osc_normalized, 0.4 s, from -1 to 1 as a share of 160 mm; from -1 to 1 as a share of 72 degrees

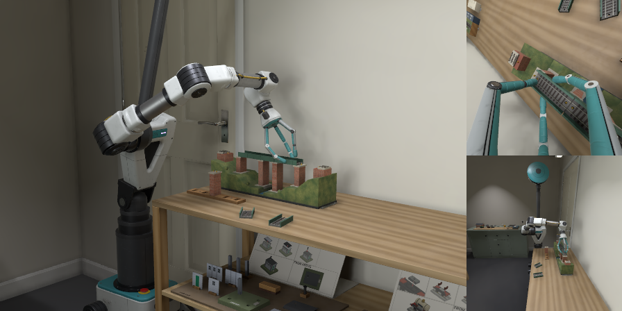R 589 244 956, 57 -4 -82, -82 8 -57, 41, tips 0 -24 198, 26 12 199, -26 12 199. Camera 1770 -1704 1390, -59 79 -18, 80 60 0

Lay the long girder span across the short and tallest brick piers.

[0.000, 0.000, 0.000, 0.000, 0.000, 0.000, 0.25, 0.000, -0.101, 0.008, 0.108, 0.060, 0.015, -0.108, 0.066, 0.015]
